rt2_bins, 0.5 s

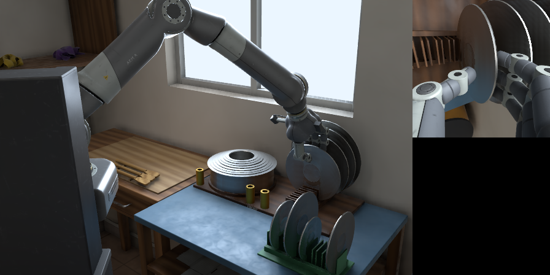R 396 -676 206, 40 -34 -85, 65 -56 52, 24, tips 0 -21 176, 30 27 177, 0 27 177, -30 26 177. Base. Camera -867 -350 721, 94 1 -34, -1 -100 -4

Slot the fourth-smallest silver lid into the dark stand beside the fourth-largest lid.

0 121 131 174 128 128 127 214 128 128 128 128 128 128 128 128 128 128 128 128 128 128 128
